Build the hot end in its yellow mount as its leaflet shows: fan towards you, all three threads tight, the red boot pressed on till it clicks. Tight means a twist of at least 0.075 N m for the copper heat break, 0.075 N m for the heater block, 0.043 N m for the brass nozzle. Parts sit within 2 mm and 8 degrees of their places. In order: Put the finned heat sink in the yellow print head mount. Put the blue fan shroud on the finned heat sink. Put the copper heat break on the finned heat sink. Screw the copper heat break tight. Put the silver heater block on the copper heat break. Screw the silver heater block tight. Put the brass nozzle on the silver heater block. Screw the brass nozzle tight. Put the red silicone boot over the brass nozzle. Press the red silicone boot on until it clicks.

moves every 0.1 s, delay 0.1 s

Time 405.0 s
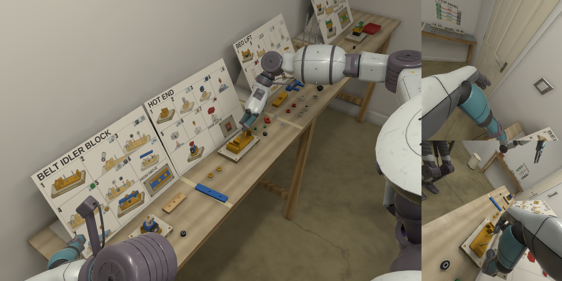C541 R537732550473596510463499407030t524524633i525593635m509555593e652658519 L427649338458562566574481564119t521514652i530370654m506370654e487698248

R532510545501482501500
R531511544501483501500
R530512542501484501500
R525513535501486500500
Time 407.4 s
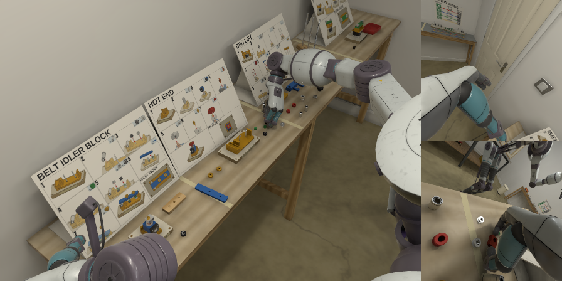C541 R557753578466594498505499400016t524532633i526583635m509554593e631668521 L427649338458562566574481564119t521514652i530370654m506370654e487698248

Rt500503500i500496501
Rt500502500i500495500
Rt500497500i500499500
Rt500499499i500499499m500500498
Rt500500499m500500496
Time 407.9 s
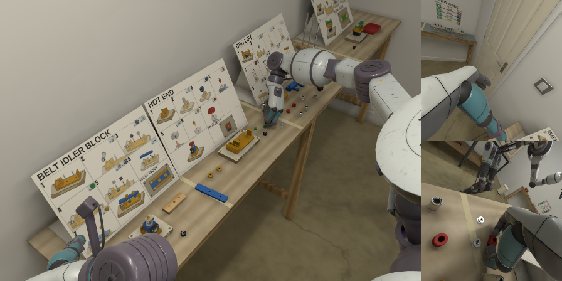C541 R557753578466594498505499400014t524533634i526580635m509554593e631668522 L427649338458562566574481564119t521514652i530370654m506370654e487698248

Rt500502499i500498499
Ri500498500m500500496
Rm500500496
hold
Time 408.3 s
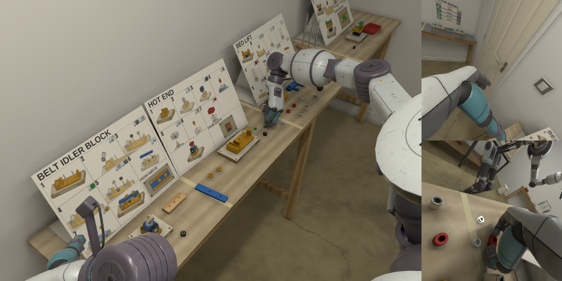C541 R557754578466594498505499400012t524534633i526579635m509554588e631668521 L427649338458562566574481564119t521514652i530370654m506370654e487698248

hold
Rt500501500i500498500
hold
hold
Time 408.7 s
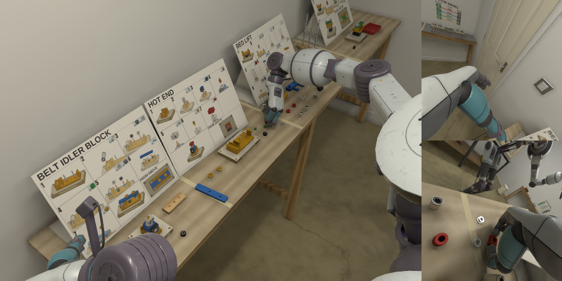C541 R557753578466594498505499400012t524535633i526579635m509554586e631668521 L427649338458562566574481564119t521514652i530370654m506370654e487698248

Rt500501500i500498500
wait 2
R500495501
R500488499
R500479491500501500500t500502499i500497499
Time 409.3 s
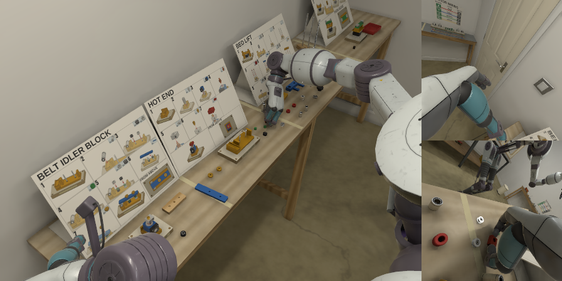C541 R557751578466594498505500400011t524535633i526579635m509554586e632667522 L427649339458562566574481564119t521514652i530370654m506370654e487698248

R498473479500502500500
R491469465500504500500e537481497
R483469454500506500500e537482496
R475473447500507500500e532486495
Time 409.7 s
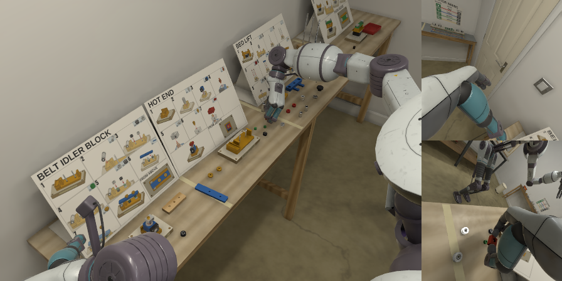C541 R554740566467594501499501400011t524535633i526578635m509554586e646660520 L427649339458562567574481564119t521514652i530370654m506370654e487698248

R470477445499507501500
R465479445499507501500
R464482446498507501500
R463483446499507501500
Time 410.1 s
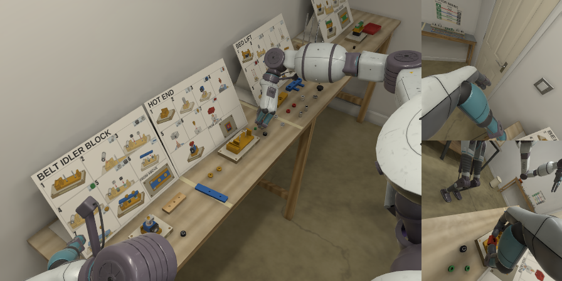C541 R541732544467594505489501401010t524535633i526578635m509554586e653658519 L427649339458562566574481564119t521514652i530370654m506370654e487698248

R462485446499507501500
R460487446499507501500
R459488447498507501500e488499503
R459490448499508501500e483497504
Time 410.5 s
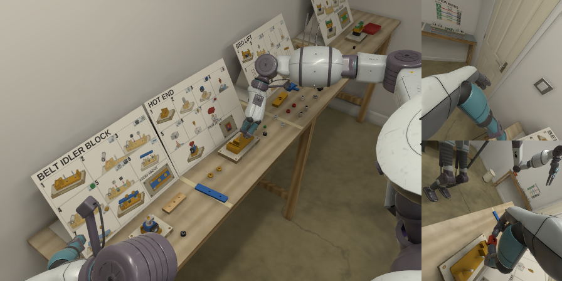C541 R526726523468594508479501402010t524535633i526578635m509554586e651658520 L427649338458562566574481564119t521514652i530370654m506370654e487698248

R458490448499508501500
R458491447499508501500
R458491447499508501500
R458493448500507501500
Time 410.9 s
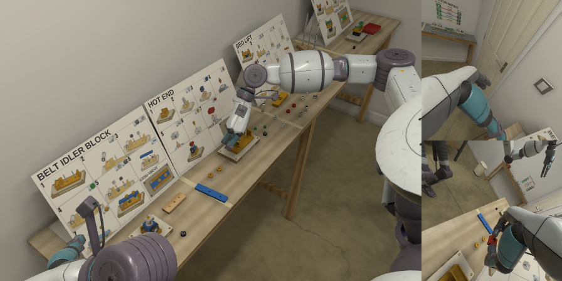C541 R510722502469594511468501405010t524535633i526578635m509554586e641658521 L427649339458562566574481564119t521514652i530370654m506370654e487698248

R457494448500507501500e463498504
R456495448500508501500
R455495448500508501500
R456496448500507501500
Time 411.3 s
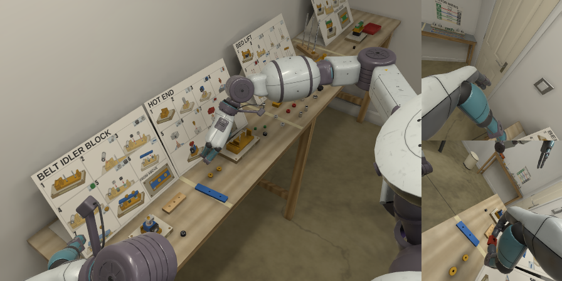C541 R492720482470594515458501409010t524535633i526578635m509554586e625657522 L427649339458562566574481564119t521514652i530370654m506370654e486698249

R456497448500507501500e448496497
R456499448499507501500e445494494
R455499447500507501500e444494492
R456503448500507501500e443497489
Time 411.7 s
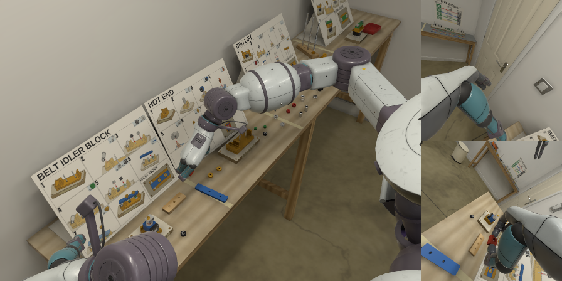C541 R475719462472594517449501414010t524535633i526578635m509554586e603655520 L427649339458562566574481565119t521514652i530370654m506370654e487698248

R455503447500507501500e440499485
R457505449500506501500e443499483
R460508451500506501500e444501480
R466510459500505501500e452503480
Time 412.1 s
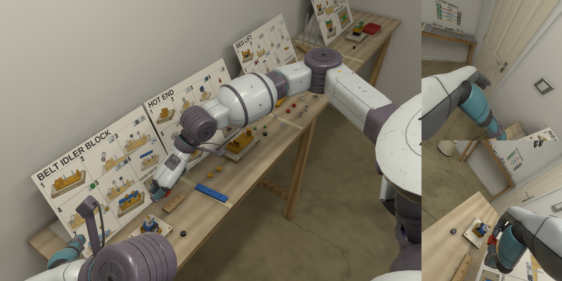C541 R458721442474594520441501419010t524535633i526578635m509554586e580655514 L427649339458562566574481565119t521514652i530370654m506370654e487698249

R473511467500504501500e463505483
R483511479500503502500
R492511488500502501500
R497506496
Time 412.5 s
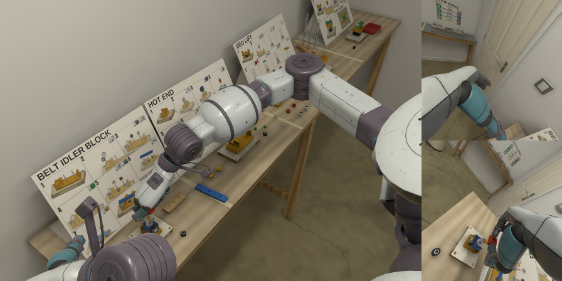C541 R451725432474594521438500422010t524535633i526578635m509554586e569657509 L427649338458562566574481564119t521514652i530370654m506370654e487698248

hold
R499501501500500501500
hold
hold
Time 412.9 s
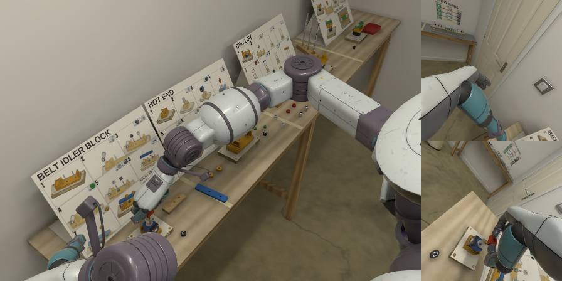C541 R450726432474594521437500422010t524535633i526578635m509554586e569657509 L427649339458562566574481564119t521514652i530370654m506370654e487698248

R500500500
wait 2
R500504500
R500508500500501501500
R500510500
R500509500
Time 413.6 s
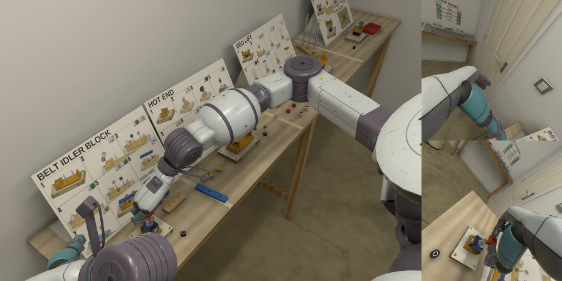C541 R450728432473594521437499423010t524535633i526578635m509554586e569659509 L427649339458562566574481564119t521514652i530370654m506370654e487698248

R500508500500500501500
R501508500
R500505500
R499503500
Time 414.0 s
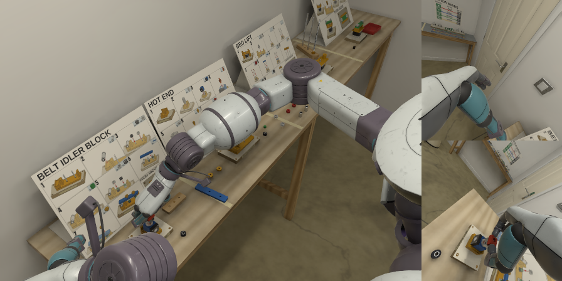C541 R450731432472594521437499423011t524535633i526579635m509554586e570661509 L427649339458562566574481564119t521514652i530370654m506370654e487698248

R498502500
R499503500
R500503500
R501504500
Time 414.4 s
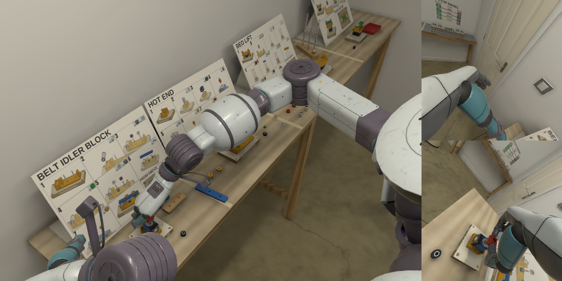C541 R450732432472594521437499423011t524535633i526579635m509554586e569661508 L427649339458562566574481564119t521514652i530370654m506370654e487698248

R501504500
R500505500
hold
hold
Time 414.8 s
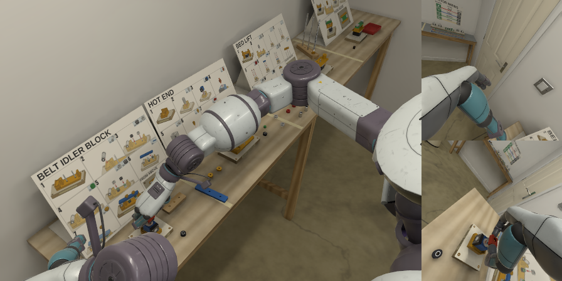C541 R450733432472594521437499423011t524535633i526579635m509554586e569662508 L427649339458562566574481564119t521514652i530370654m506370654e487698248

hold
hold
R500501501
R500500501
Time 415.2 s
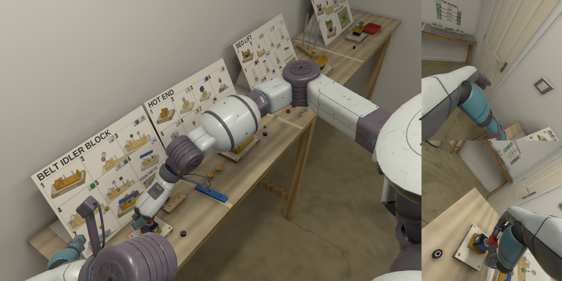C541 R450733432472594521437499423011t524535633i526579635m509554586e569662508 L427649338458562566574481564119t521514652i530370654m506370654e487698248

R500500502
hold
R500502502
R500503501e501498501
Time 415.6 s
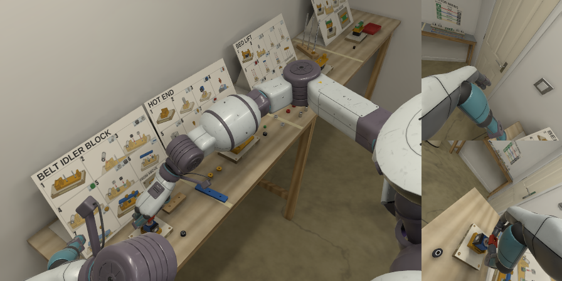C541 R450733432472594521437499423011t524535633i526579635m509554586e570662509 L427649339458562566574481564119t521514652i530370654m506370654e487698248

R500504500
R500504499
R499504499
R499505500
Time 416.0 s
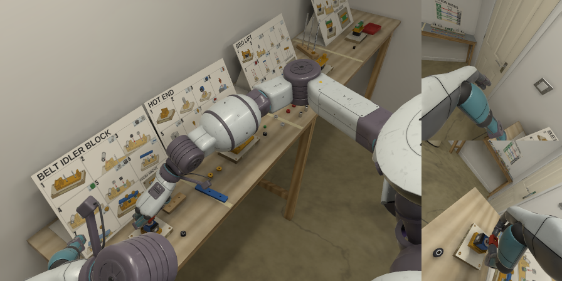C541 R450734432472594521437499423011t524536632i526579635m509554586e569661509 L427649338458562566574481564119t521514652i530370654m506370654e487698248

hold
hold
hold
R499502500t502501501i501495498m500500498
R499501500t501501501i501496499
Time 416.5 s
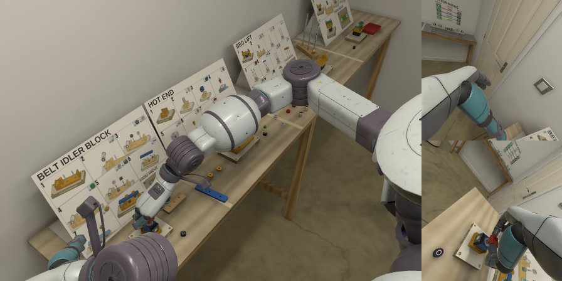C541 R450734432472594521437499423011t523536632i526580635m509554586e569661508 L427649338458562566574481564119t521514652i530370654m506370654e487698248

Ri500499499m500500499
R500501500t500500499i500501500m500500502
Rt500499499m500500502
Ri500501500m500500501
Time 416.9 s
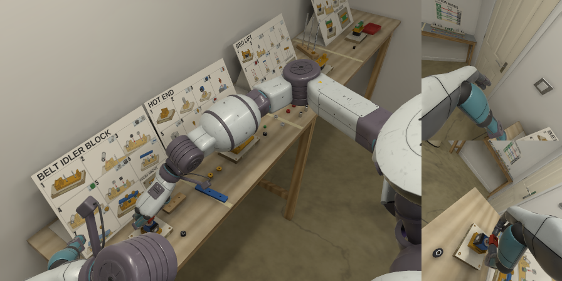C541 R450734432472594521437499423012t524535632i526581636m509554586e569661508 L427649339458562566574481564119t521514652i530370654m506370654e487698248

Rt500498500
Rt500496501i500503500
Rt500496501i500503500
Rt500498501i499503500m500500501
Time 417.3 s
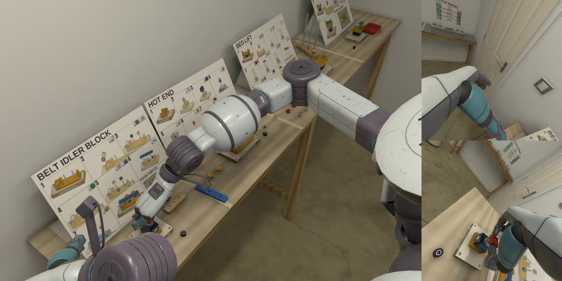C541 R450734432472594521437499423018t523531632i526584636m509554586e569661508 L427649339458562566574481564119t521514652i530370654m506370654e487698248

Rt500500501m500500504
Rm500500505
Rt501501500m500500505
R500501500t501500500
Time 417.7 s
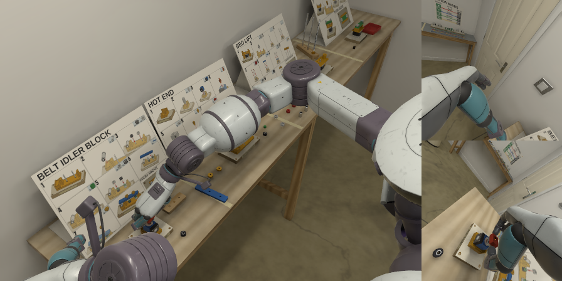C541 R450734432472594521437499423018t524531633i525585636m509554591e569661508 L427649339458562566574481564119t521514652i530370654m506370654e487698248

R501502501
R501503502
R501502502
R501501502
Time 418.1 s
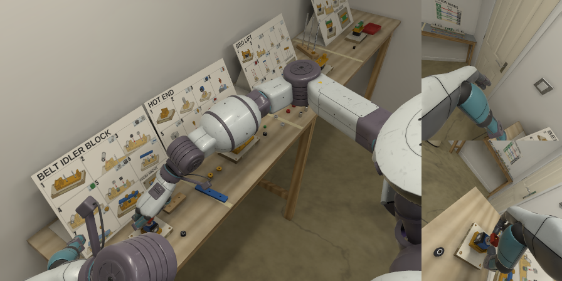C541 R451735433472594521437499423018t524531633i525585636m509554592e570662509 L427649339458562566574481564119t521514652i530370654m506370654e487698248

R502500502
hold
R501499501
R501498501
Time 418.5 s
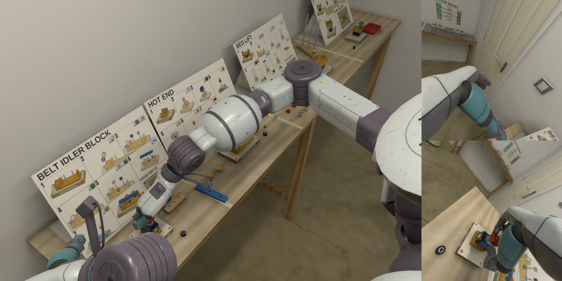C541 R451735433472594521437499423018t524531633i525585636m509554592e571662509 L427649339458562566574481564119t521514652i530370654m506370654e487698248

R501497501
hold
R500499500
hold
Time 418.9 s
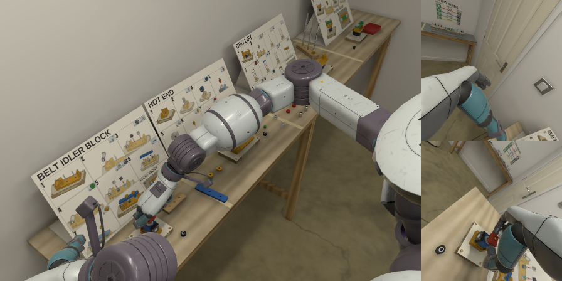C541 R451734434472594521437499423018t524531633i525585636m509554592e571661509 L427649339458562566574481564119t521514652i530370654m506370654e487698248

hold
R500501500
R499502500
R499503499
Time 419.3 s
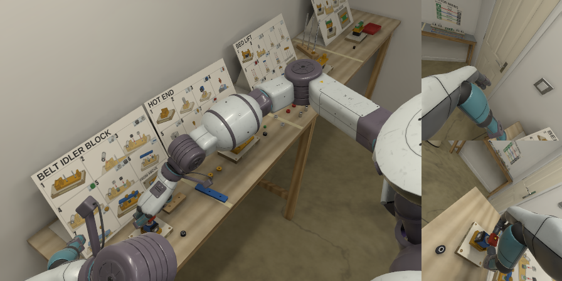C541 R451734434472594521437499423018t524531633i525585636m509554592e571662509 L427649339458562566574481564119t521514652i530370654m506370654e487698248

R498503498t500498500i500501499
R498501497i500502499
R498498496t500498500i500502500
R499496497
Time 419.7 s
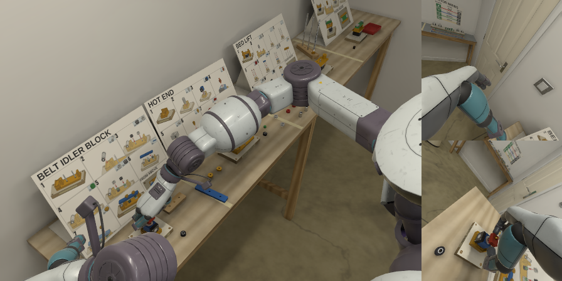C541 R451735433472594521437499423021t524529633i525587635m509554592e570662509 L427649339458562566574481564119t521514652i530370654m506370654e487698248

R499495499
hold
R500498501
hold
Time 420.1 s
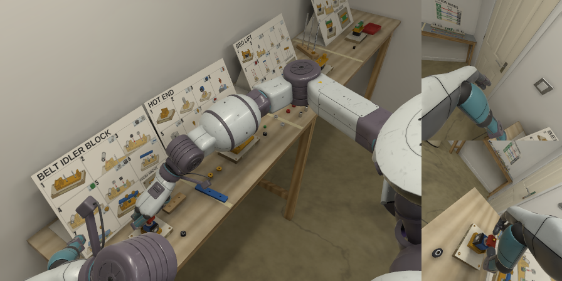C541 R450733432472594521437499423022t524529633i525587635m509554592e570661509 L427649339458562566574481564119t521514652i530370654m506370654e487698248

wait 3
R500499500
R500493500
R500487500499500499500t500502500i500498500
R499489500497500496500t500505500i501495500e497491499
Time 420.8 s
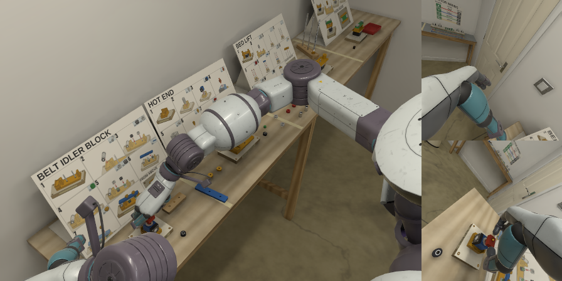C541 R450730432472594521437499423021t524529633i525587635m509554592e570660509 L427649339458562566574481564119t521514652i530370654m506370654e487698248

R499497500494500492500t500508500i501492500e494494497
R498501501493500490500t500510500i501490500
R498501501492500490500t500508500i500495500
R499501501492500490500t500503500
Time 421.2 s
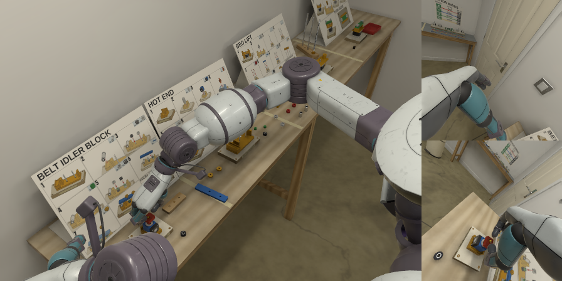C541 R450730432484598512437499423006t524539633i526577635m509554592e567659508 L427649338458562566574481564119t521514652i530370654m506370654e487698248

R499501500491500490500t500497499i501496499m500500499
R499501500492500490500t500494500i500498500m500500501
R499502500492500490500t500499500m500500501
R499503501t500503500
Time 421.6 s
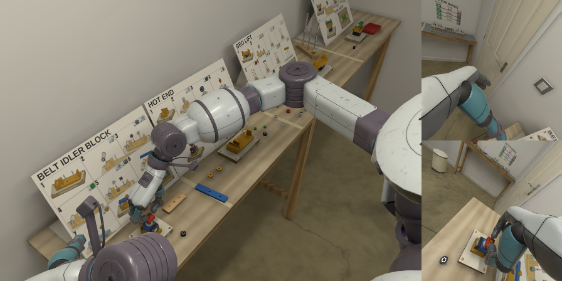C541 R451730432497600501437499423008t524536633i527575635m509554593e565663506 L427649339458562566574481564119t521514652i530370654m506370654e487698248

R500506501498500497500t500505500
R500505500t500503499i500496499m500500499
R500505500t501507497i502492496m500500496e498500499
R500507500t501508496i502491496e500500500
